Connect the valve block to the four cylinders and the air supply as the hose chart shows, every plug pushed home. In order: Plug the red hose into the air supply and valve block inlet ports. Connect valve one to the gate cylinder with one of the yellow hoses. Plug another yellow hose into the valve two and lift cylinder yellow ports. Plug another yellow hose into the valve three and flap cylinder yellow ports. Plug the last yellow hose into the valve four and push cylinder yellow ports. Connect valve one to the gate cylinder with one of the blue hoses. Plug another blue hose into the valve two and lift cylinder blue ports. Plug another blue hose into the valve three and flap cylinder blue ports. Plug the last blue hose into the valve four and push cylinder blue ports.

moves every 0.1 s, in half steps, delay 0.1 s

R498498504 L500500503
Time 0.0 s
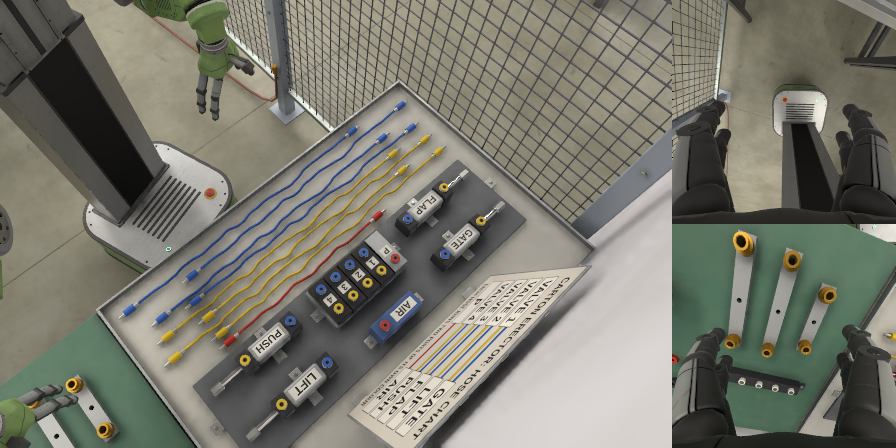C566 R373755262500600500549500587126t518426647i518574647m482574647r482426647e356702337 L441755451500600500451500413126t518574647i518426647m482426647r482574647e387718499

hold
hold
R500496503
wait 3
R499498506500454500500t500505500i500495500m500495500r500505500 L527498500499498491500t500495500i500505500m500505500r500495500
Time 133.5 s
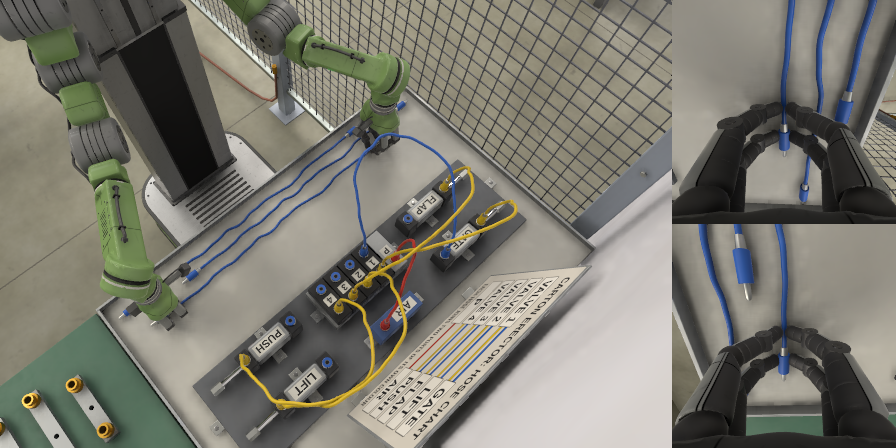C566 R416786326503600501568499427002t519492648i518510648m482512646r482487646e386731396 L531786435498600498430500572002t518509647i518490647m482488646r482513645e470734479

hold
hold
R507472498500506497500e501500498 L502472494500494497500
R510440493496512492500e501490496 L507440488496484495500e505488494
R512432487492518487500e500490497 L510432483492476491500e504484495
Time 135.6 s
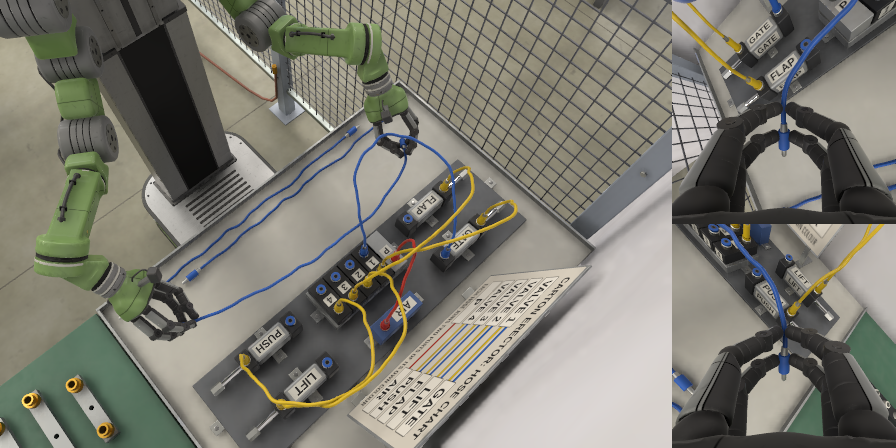C566 R435751310571564470492466406001t519492648i518509648m482512646r482488646e378735402 L544755412543578454410537478002t518509648i518491647m482488646r482513646e460737484

R513488489503512465500 L509490474466480495500
R514488488504510468500 L511490475465480497500
R513490489505510469500 L509492477465482497500
R513490489506510468500 L508492476465484497500
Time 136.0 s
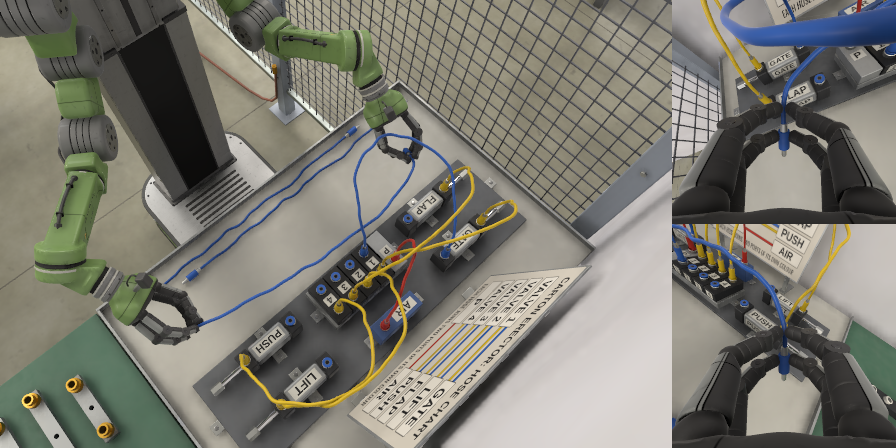C566 R438748308582547466477473407001t519492648i518509648m482512646r482488646e377737403 L547752405553563444416532456002t518508648i518491647m482488646r482513646e457740487

R513494489508508469500 L507492478464484498500
R515494489509508472500 L504496478464484501500
R515498489510508473500 L501500478464486501500
R518498489512506474500e504496495 L495500479463488500500e491510506
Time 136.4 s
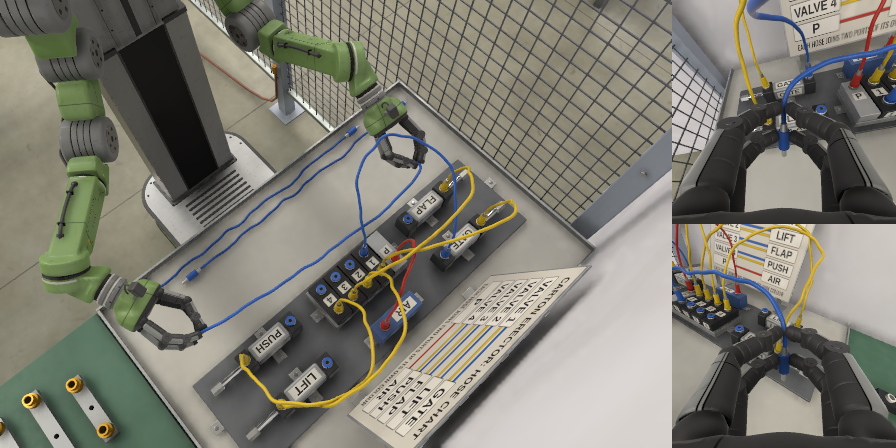C566 R442746305588530463466485407001t519492648i518509647m482512646r482488646e377739403 L548751400560548436422518440002t518508648i518491647m482488646r482513646e454742489

R522500491512506477500 L488502479463488500500e482518514
R532498496509504482500 L472502470464492496500
R545500503506502485500 L452504460465496490500
R555498510501502488500 L433502446470506483500
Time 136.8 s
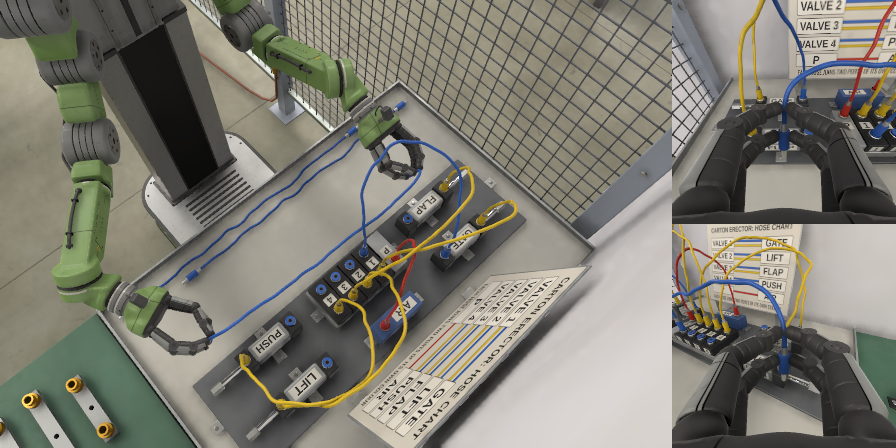C566 R448746303591519462462498408000t519492648i518509647m482512646r482488646e378739402 L544751393566529430427502432002t518508648i518491647m482488646r482513646e449746492

R562500521499502492500 L424502434473516480500
R563500526498504493500 L422502430474524481500
R563498529496506495500 L419504431477528483500
R563498529496506495500 L419502431479526485500
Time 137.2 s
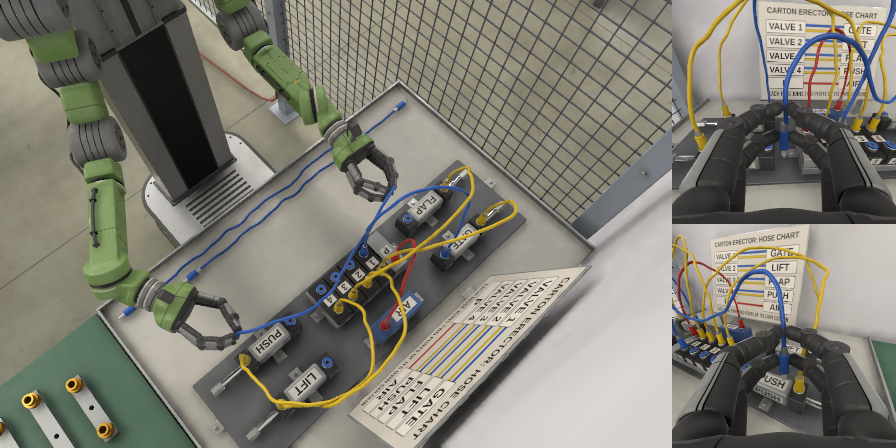C566 R461746306591513460460500409000t519492648i518509647m482512646r482487646e381740406 L528751379558506419419499441001t518508647i518491647m482488646r482513646e448748493

R566500529498506493500 L420502429478522486500
R569502524498508493500 L417502427479522487500
R571506515496510492500 L419502428481520489500
R560510497495508494500 L443502449486508492500
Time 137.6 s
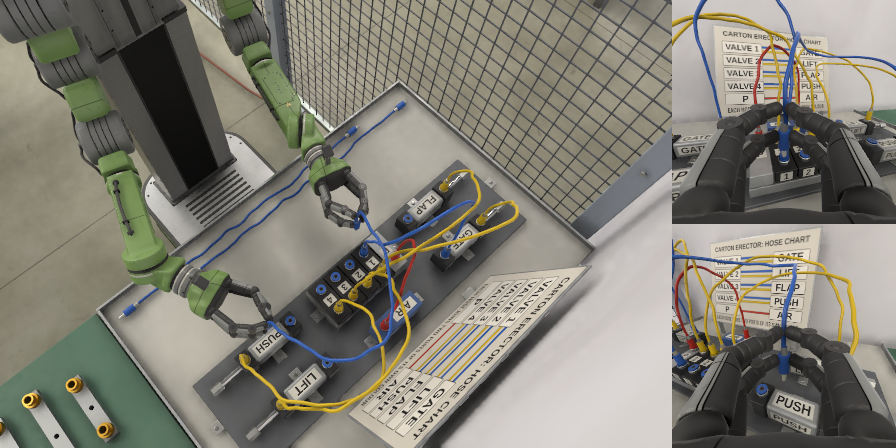C566 R476746311589508455455500411000t519492648i518509647m482512646r482487646e385742408 L512751364545488411411500455001t518508647i518491647m482488646r482513646e450749487

R544512480496508495500 L474502471494492498500
R537512473498508493500 L490504483500484500500
R542514469496508492500 L503504482506478502500
R553516462495508494500 L517504477512472507500
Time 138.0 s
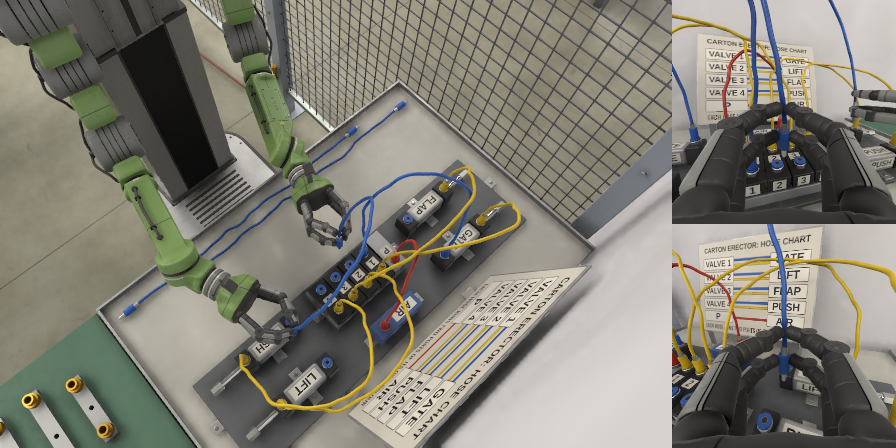C566 R486750306586503449449501414000t519493648i518509647m482512646r482487646e391742402 L507752357550484415414500450001t518508647i518491647m482488646r482513646e451746481

R564518457495506494500 L527506470516470512500
R566520457496504495500 L530508465515474511500
R546514472498502496500 L521504475510484507500
R518504489
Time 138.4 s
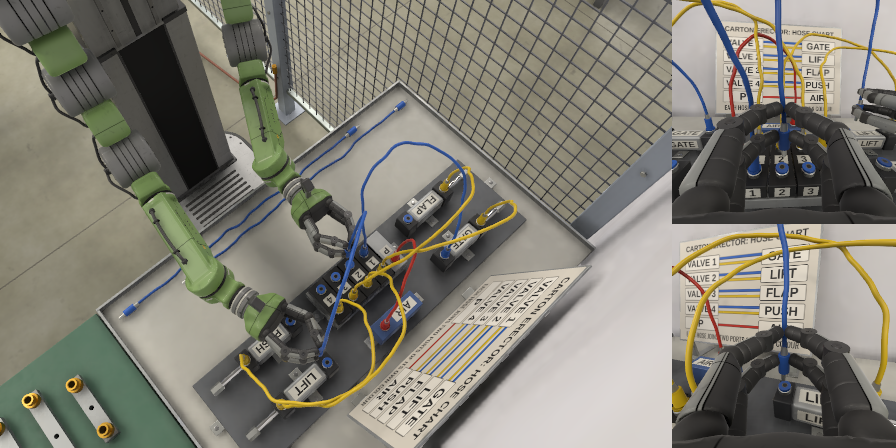C566 R500754297584497446446500416000t519493648i518509647m482512646r482487646e402738391 L513754350566495425425500434001t518508647i518491647m482488646r482513646e453739470

hold
hold
hold
hold
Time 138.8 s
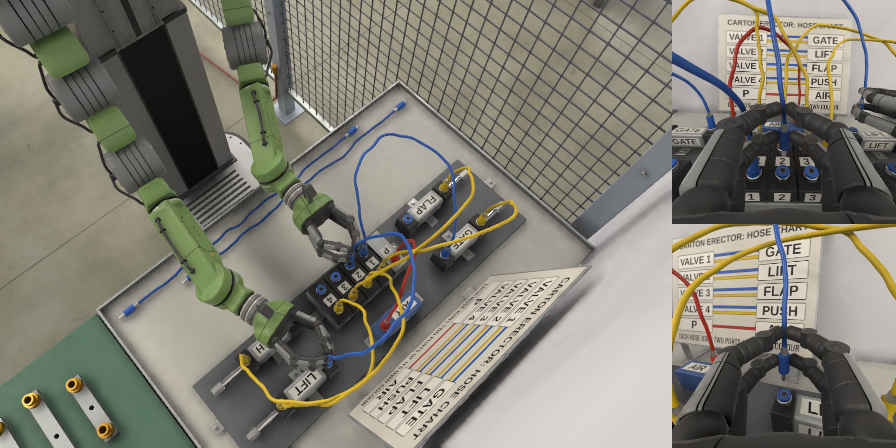C566 R500754297584496446446500416000t519493647i518509647m482512646r482487646e402738390 L513753350567496426426500433001t518508647i518491647m482488646r482513646e452739470

hold
L503500500
hold
hold
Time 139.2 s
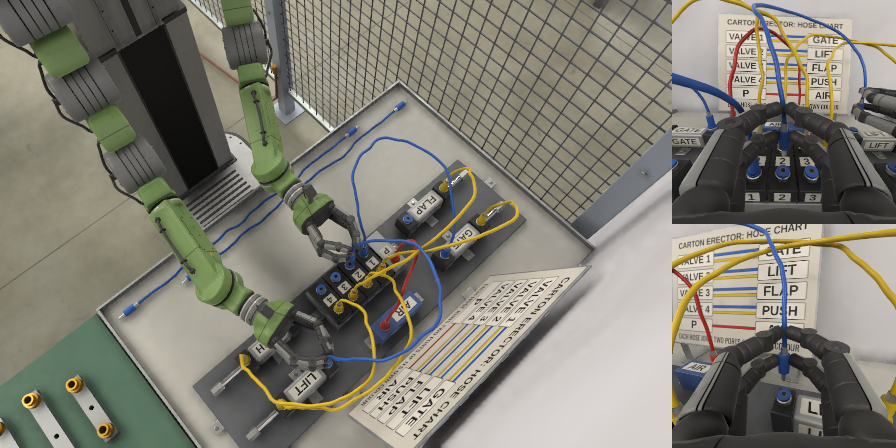C566 R501754296584497446446500416000t519493647i518509647m482512646r482487646e402738390 L513754350567497426426500433001t518508647i518491647m482488646r482513646e453739470

hold
hold
hold
hold
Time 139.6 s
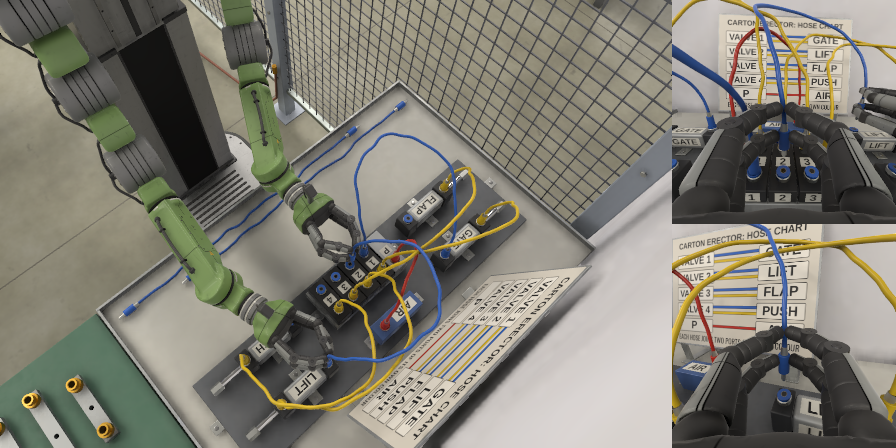C566 R501754297584497446446500416000t519493647i518509647m482512646r482487646e402738390 L513754350567496426426500433001t518508647i518491647m482488646r482513646e453739470

hold
R499510504 L499512504501498498500
R498524506 L499526504
R498526506 L499528502500498500500
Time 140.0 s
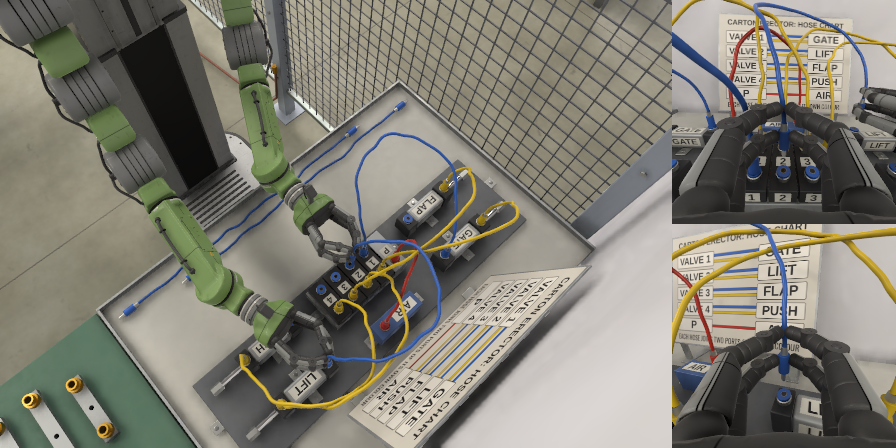C566 R501756297584497446446500416000t519493647i518509647m482512646r482487646e403738390 L513756350568496426426501432001t518508647i518491647m482488646r482513646e453740469

R498520503 L499520502
R498516503 L498516503
R498514506 L496516505
R498508506 L496508502
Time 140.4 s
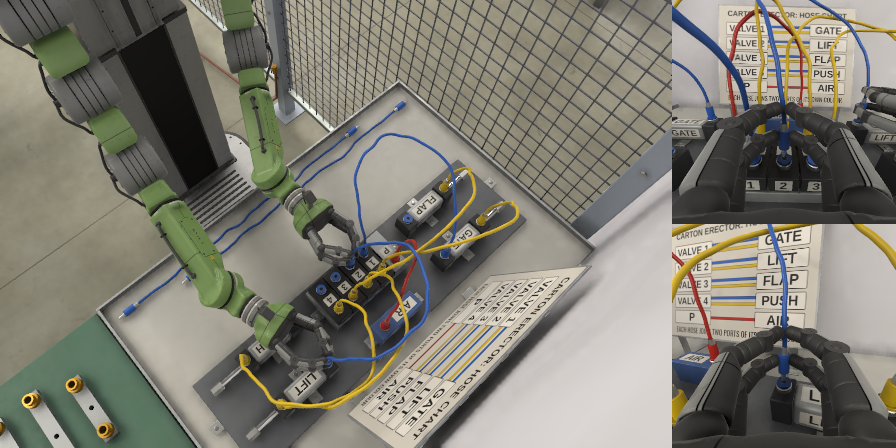C566 R500761297584497446446500416000t519493647i518509648m482512646r482488646e403738389 L513761350568496427427500432001t518508647i518491647m482488646r482513646e453741468

R499502504
hold
hold
L500502503
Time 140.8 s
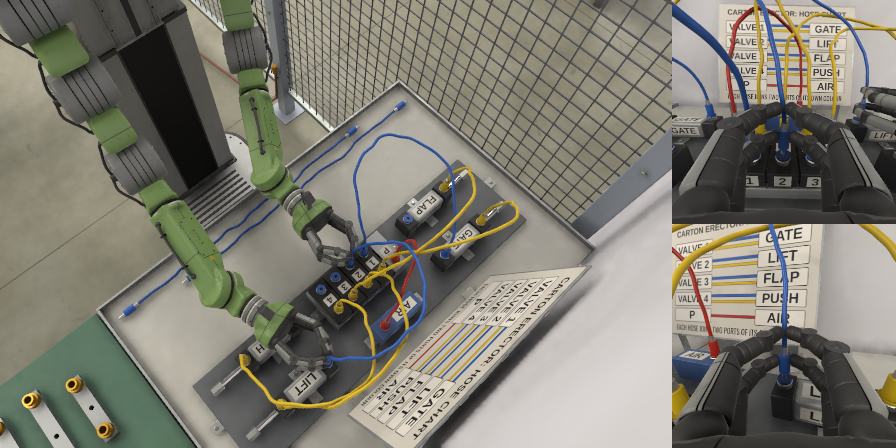C566 R500761297584496446446500416000t519493647i518509648m482512647r482488646e403737389 L513761350568496427427500432001t518508647i518491647m482488646r482513646e453741468

hold
hold
R500510503t500517491i500476487m500479490r500519491 L500510503502500501500t500483491i500524488m500519491r500481491
R500518503500500503500t500526485i500465477m500467480r500531482 L500518503t500474485i500535478m500531483r500469483
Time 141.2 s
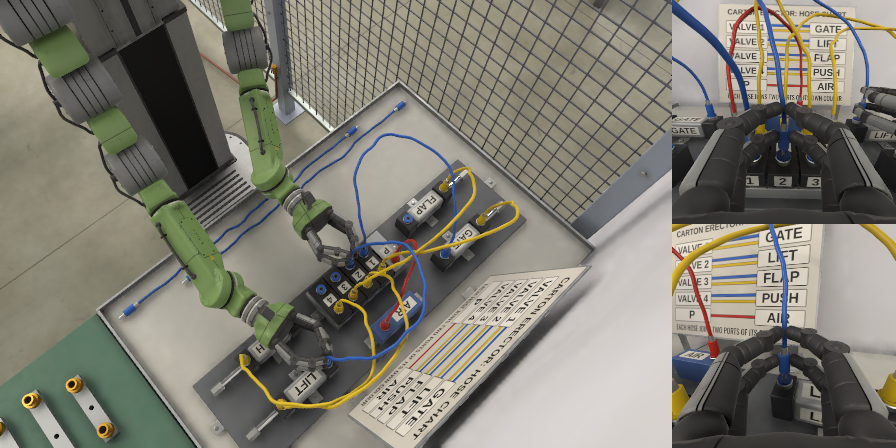C566 R500761297584496446446500416000t519493647i518509648m482512647r482488646e404737388 L513761350568496427427500432001t518508647i518491647m482488646r482513646e453741468

R499528504502500504500t500531480i500458469m500460473r500538475 L500526503503500502500t500469480i500542470m500537475r500463475
R500532503504500505500 L500534503505500504500m500538475r500462475
R499536502t500530480m500460473 L502532501505500506500
R498542503505500506500 L500538503i500541470
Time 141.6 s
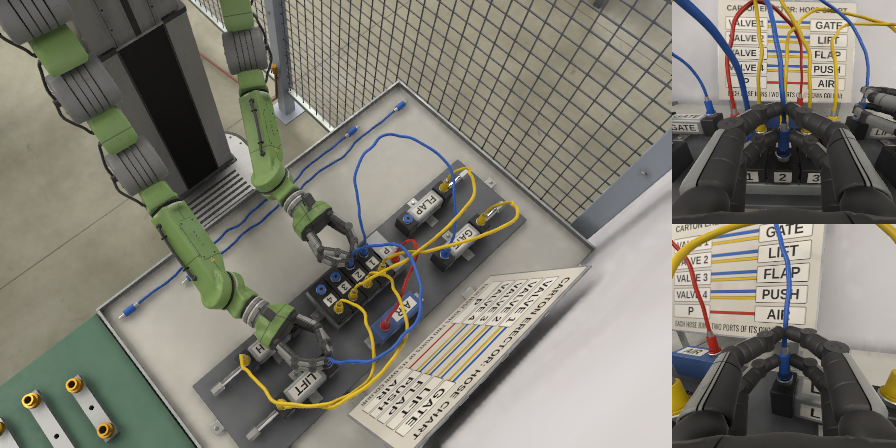C566 R501763297584497446446499416000t519494647i518508647m482512646r482489645e405735386 L513763350568497427427500432000t518507647i518492647m482489645r482512645e453741466

R498544503r500537475 L500540503
R500540500 L502538501
R499540502 L503534500505500504500t500472483i500537475m500534479r500470482
Lt500476486i500532480m500529484r500475486
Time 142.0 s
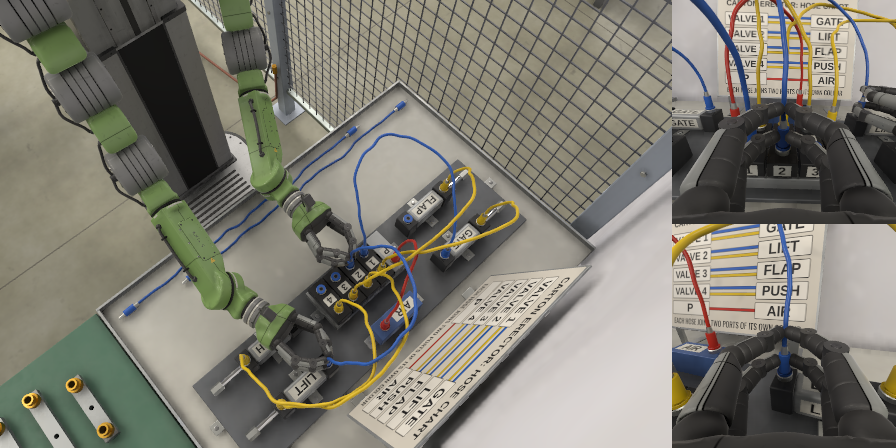C566 R501764297584497446446498416000t519494647i518508647m482512646r482489646e406734385 L512765350568498427427500432000t518507647i518493647m482489645r482509644e453741466

L506532499t500480489i500526485m500523488r500481490
Lt500484492i500521489m500517492r500487494
Lt500488495i500514494m500510496r500493498
Lt500492497i500510496m500506498r500498500
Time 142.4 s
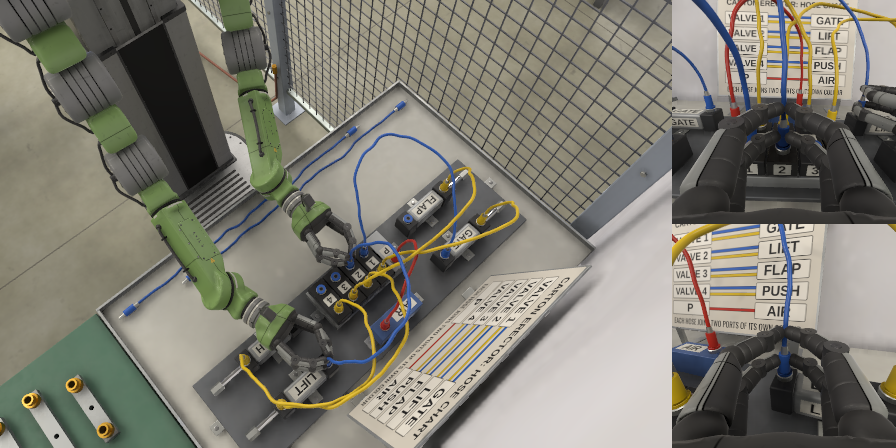C566 R501764297584497446446498416000t519494647i518508647m482512646r482489645e406734385 L512765351568498427427500432000t519508647i518492647m482489645r482509644e453741466

hold
Lt499491496r500497499
R499524502 L508500493r500496498
R499500502504502501500 L508480493500500497500
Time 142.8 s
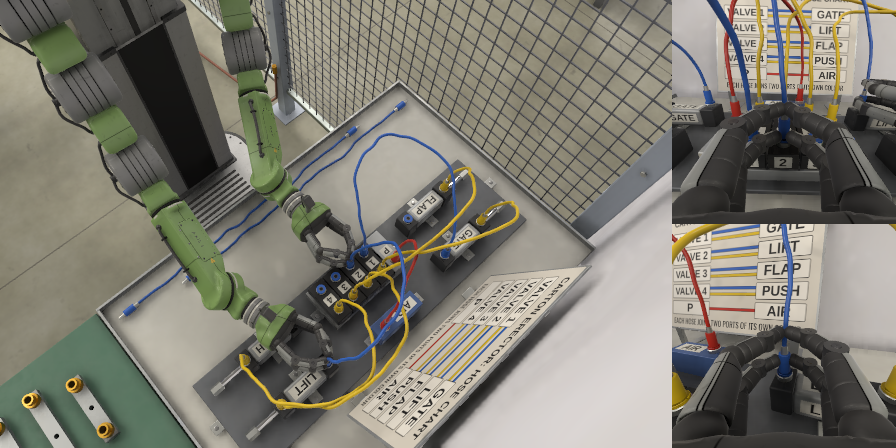C566 R501764297584498446446499416000t519494647i518508647m482512646r482489645e405735386 L512767351568500427427500432000t519505647i518495646m482490645r482510645e453741467

R499490502 L508474493
R499490502500500500500 L506476495497500498500t500493497r500496499
R498490503
hold
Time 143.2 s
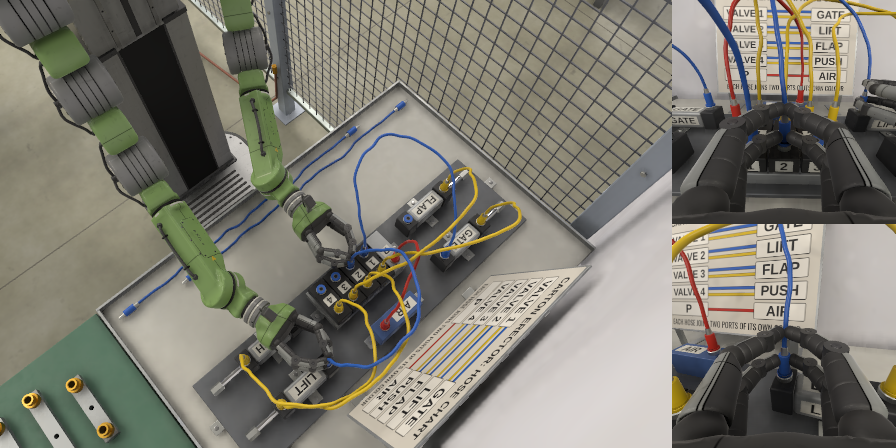C566 R501764297584499446446500416000t519494647i518508647m482512646r482489645e404737389 L512766351568500427427501432000t518506647i518494646m482491644r482511645e453741468

Lr500495499
hold
hold
hold
R500494503
